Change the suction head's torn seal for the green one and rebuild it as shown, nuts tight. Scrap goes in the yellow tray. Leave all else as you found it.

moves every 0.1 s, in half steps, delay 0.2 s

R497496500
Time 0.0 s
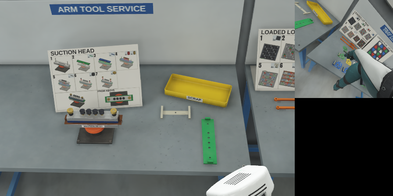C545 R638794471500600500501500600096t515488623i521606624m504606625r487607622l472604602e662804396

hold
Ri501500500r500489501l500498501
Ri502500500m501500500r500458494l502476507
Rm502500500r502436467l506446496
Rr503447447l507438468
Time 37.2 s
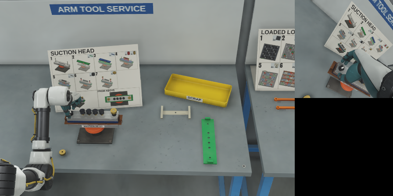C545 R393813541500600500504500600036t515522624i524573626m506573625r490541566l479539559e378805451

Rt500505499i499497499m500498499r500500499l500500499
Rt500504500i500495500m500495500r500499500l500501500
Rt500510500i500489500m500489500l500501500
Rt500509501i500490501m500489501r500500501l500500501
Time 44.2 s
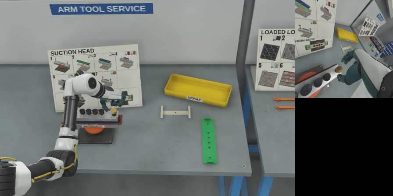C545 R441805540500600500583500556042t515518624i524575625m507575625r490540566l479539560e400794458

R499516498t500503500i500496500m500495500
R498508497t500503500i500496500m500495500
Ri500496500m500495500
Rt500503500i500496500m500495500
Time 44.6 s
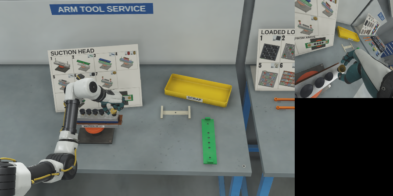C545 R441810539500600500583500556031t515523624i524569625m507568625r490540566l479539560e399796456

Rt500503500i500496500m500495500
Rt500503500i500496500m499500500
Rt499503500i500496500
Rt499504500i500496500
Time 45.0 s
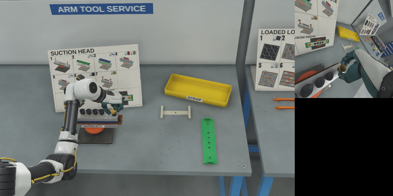C545 R441810539500600500583500556023t516526624i524564625m506565626r490540566l479539560e399796456

Rt499500500i500501500m500499500
Rt501510498i499495499m500494498r500500499l500500499
Rt502521493i498490496m500488495r500500497l500500497
Rt503525491i498487495m500487494l501500497
R499496498500494500500t502522492i498489496m500489495r500500497
R499496498500456500500t502523492i498488496m499488495r500500497l501501498
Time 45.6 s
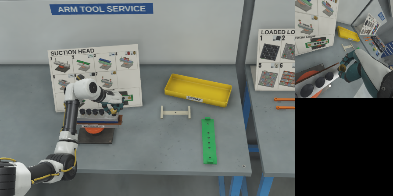C545 R441810539500600500583500556019t515529624i523562625m506564625r490540564l478539558e399796456

R499496498500416500500l500500498
R501496497501396502500t502525491i499487496m500487495r500500497l500500498
R501496497501390502500t502528489i498486495m500487495r500500497l500500498
R499496498501390502500t501531487i498484494m500485494l500501498
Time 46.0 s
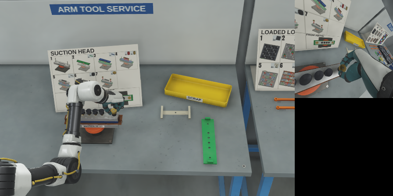C545 R441810540500600499555501584018t517529624i523562625m505563624r491540561l479540555e410797449

R499496498503396501500t501533486i497484494r500501497l500501498
R499494498503436501500l500501498
R499496498501476502500
Rm499485493r499501499l500501499
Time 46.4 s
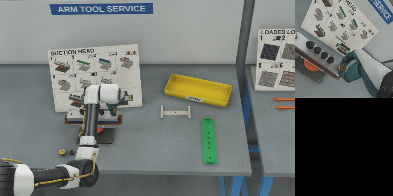C545 R441810539501600500483501599018t517529624i524562625m506562625r491540558l479541553e422790446

hold
Rt500525491i498488496m500488495
Rt500509498i499496499m501496499r501500500
Rt500499500i500501500m501501500l500499500
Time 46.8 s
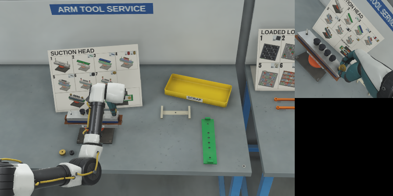C545 R441810539500600500478500598019t517529624i523562625m506563625r490541557l478542551e423790446

R499496498t500497500i500503500m500503500
Rt500496500i500505500m500505500
Rt499484500i500517500m500518500r499499504l501499504
Rt498471500i500528500m500528500l500499503
Rt498468500i500533500m500532500r499501505l501499506
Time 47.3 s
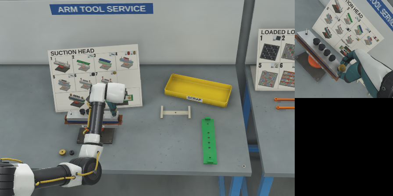C545 R441810539500600500478500598031t517523624i523569625m506569625r491541557l478540552e423789446

Rt499479500i500522500r500500505
Rt499491499l501499504
R495496503r500499503l500500502
R491498530r500500502
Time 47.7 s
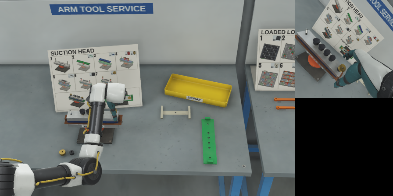C545 R441810539500600500478500598093t515493624i524601626m506601626r490541564l479539558e423789446

R488498554l500500501
R497498557
R508496548
R506494542
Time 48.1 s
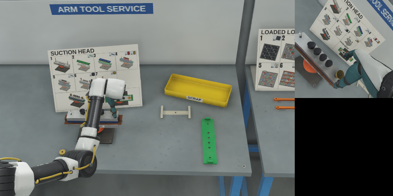C545 R440811548500600499478501598096t515490624i524601626m506601625r490540566l479539559e416785456

R491496540t500507503
R473496535t502509503
R460496522t505510504
R462496497t507508503
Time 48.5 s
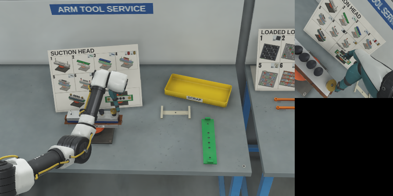C545 R440811557500600499478501598096t510489623i524601626m506601625r490540566l479539560e412778465

R473496470t505502501
R492496455t501498499
R508496454t499496499
R525498462t498493498
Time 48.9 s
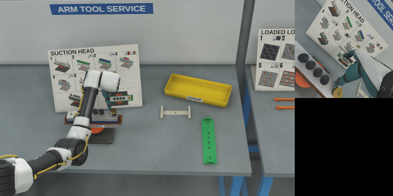C545 R434810554500600500478500598087t517499626i524601626m506601625r490540566l479539560e411785460

R534498475t495490498
R535496498t492492498
R527496523t490496498
R510496539t490501500
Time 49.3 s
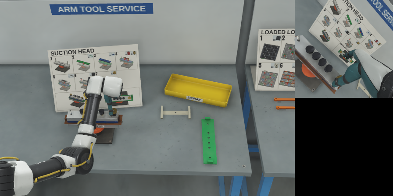C545 R439811549500600499479501598096t520489623i524601626m506601625r490540566l479539560e416786457

R491496544t493505501
R472494538t497508502
R462494523t502507502
R463494496t505505502
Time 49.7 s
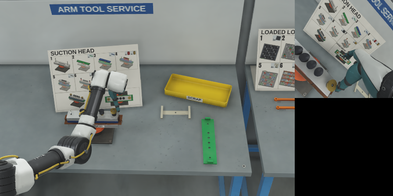C545 R440811557500600499478501598096t508489623i524601626m506601625r490540566l479539560e412779465

R475494471t505501501
R493496457t504500501
R506498455t504495500
R523502458t504488498
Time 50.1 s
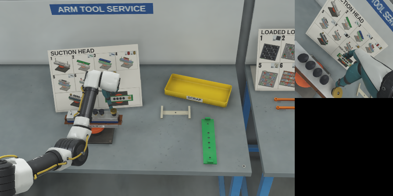C545 R434810554500600500478500598084t513502626i524601626m506601625r490540566l479539560e411785461

R535500469t498485496
R537496497t494489497
R528496524t491493498
R506498542
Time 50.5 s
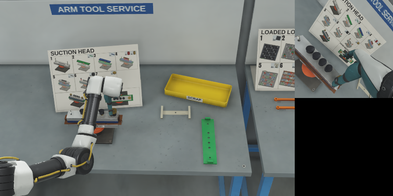C545 R440810548500600500479500598096t518489623i524601626m506601625r490540566l479539560e416785456

R489496544t497501500
R470494535t499506502
R461494521t502510503
R463496496t507510503
